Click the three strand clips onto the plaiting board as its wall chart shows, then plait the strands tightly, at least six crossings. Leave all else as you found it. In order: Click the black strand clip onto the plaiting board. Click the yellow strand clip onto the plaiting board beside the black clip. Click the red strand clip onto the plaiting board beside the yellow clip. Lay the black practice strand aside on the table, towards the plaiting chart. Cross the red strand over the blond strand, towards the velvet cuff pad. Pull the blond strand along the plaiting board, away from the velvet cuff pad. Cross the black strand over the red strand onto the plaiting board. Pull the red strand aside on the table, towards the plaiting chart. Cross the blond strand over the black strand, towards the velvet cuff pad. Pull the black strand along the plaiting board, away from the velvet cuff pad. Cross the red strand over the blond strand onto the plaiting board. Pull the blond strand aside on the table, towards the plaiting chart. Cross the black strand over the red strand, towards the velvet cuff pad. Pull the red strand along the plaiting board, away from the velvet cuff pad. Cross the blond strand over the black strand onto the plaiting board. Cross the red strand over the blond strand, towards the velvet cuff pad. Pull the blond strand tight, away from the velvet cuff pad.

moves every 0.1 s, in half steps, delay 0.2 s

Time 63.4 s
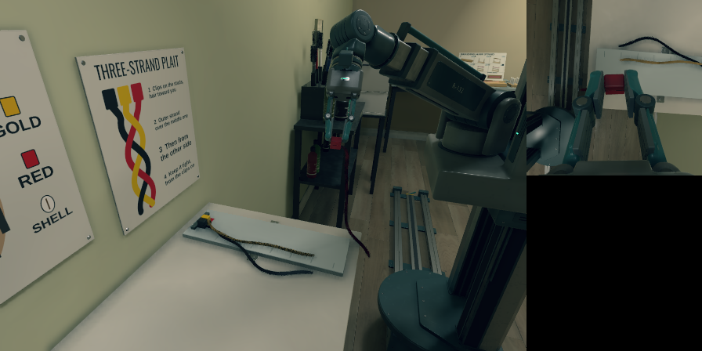C526 R535555401481582446404496527021e567518439

R356600560462510511500
R357600558469508508500
R357602556476508506500
R360602555484506504500
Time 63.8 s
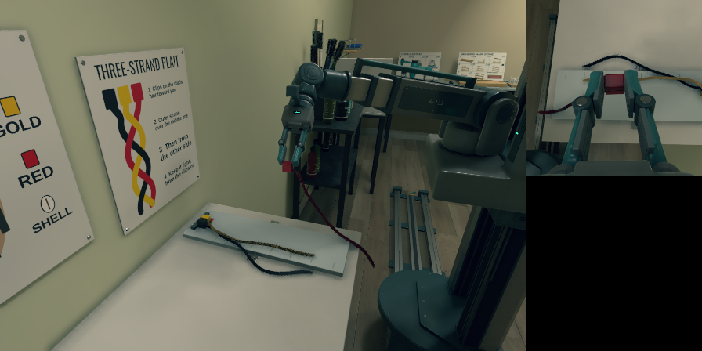C526 R510572410474562427406499533021e550540456

R362602553491504504500
R363602551
R368600548
R382594542
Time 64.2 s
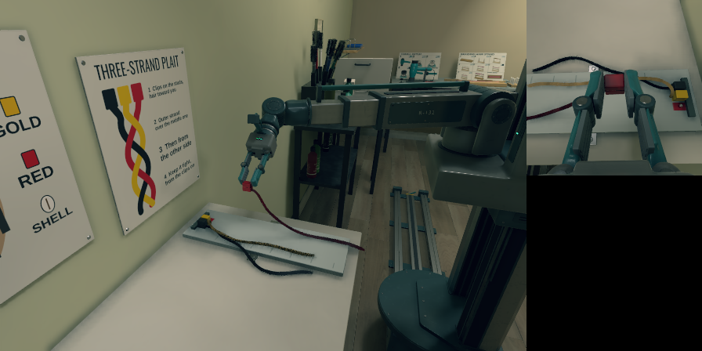C526 R486589420469552420407500536021e528559466

R402586535
R434570524
R463552515
R486530507
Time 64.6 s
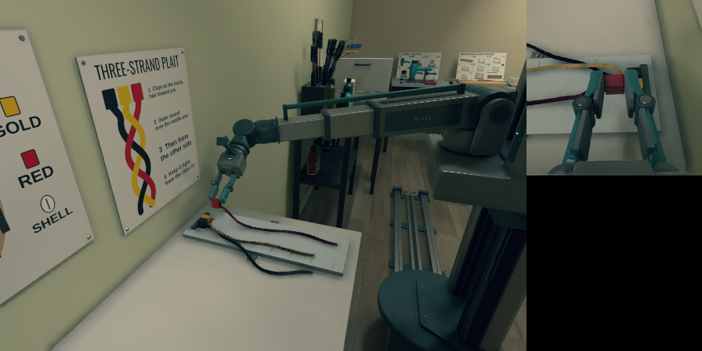C526 R465606427469551420407500536021e507574472

hold
hold
hold
R500504500
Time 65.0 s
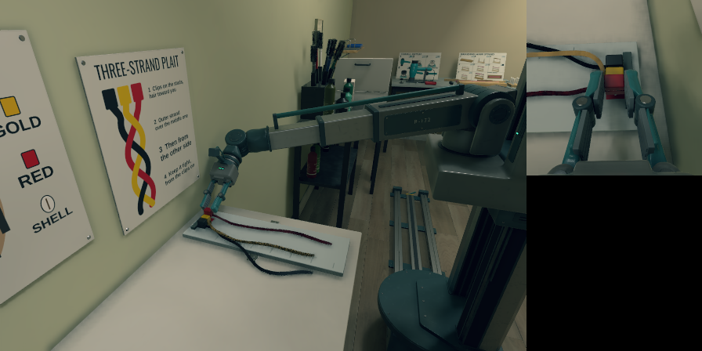C526 R460613429469552420407500536021e502580474

R499508502498500501500
R499510502
R499510502
R501508502
hold
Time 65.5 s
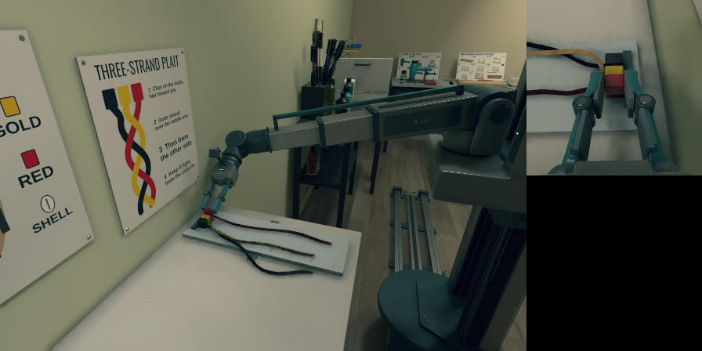C526 R460614429468551420407500537021e502581474

R499504502
R496500499
R497500497
R499500496
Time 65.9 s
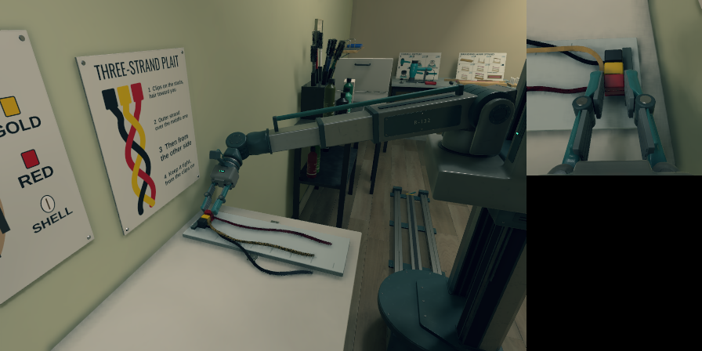C526 R460615429468551420407500537021e503582474

hold
R502502499
R502504499
R500508500
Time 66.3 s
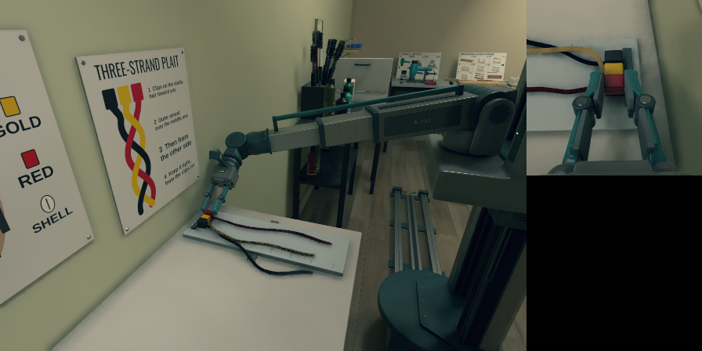C526 R460615429468551420407500537021e502582474

R498508499
R498510499
hold
hold
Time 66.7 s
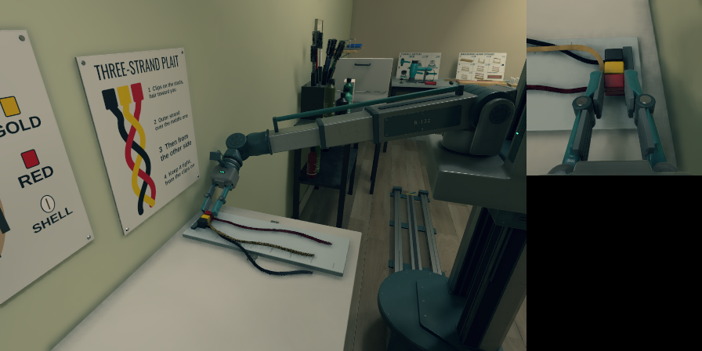C526 R460616429468551420407500537021e503583474

R500510500
R500516500
R500518500
R499520498
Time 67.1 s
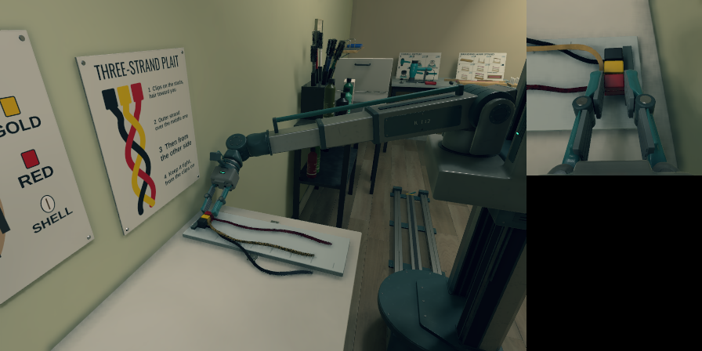C526 R460616429468550420407500537021e503583474

R499520498
R499518498
R499514498
R499508498
R499502498
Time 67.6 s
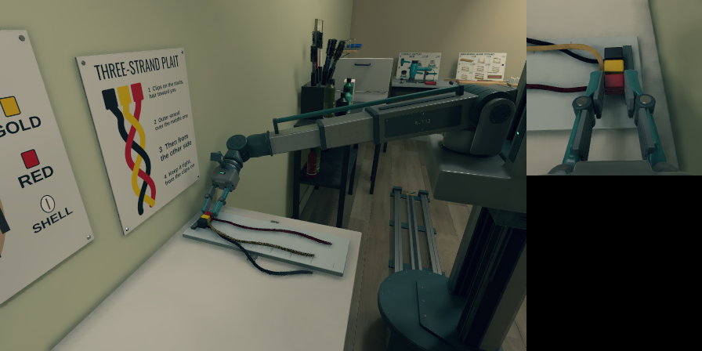C526 R460616429468549419407500537021e503584474

R499498498
R499496498
hold
hold
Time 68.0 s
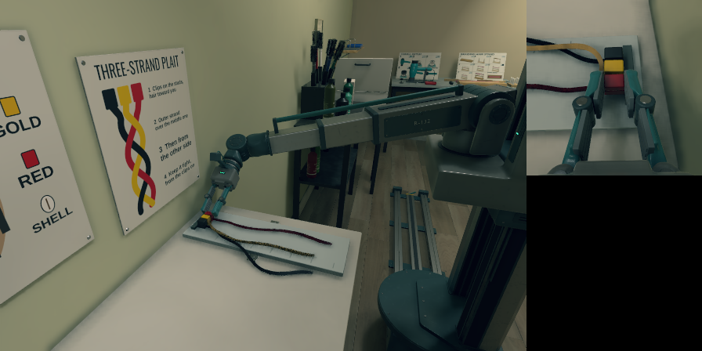C526 R460616429468550420407500537021e503584474

R498496499500500500512
hold
hold
hold
hold
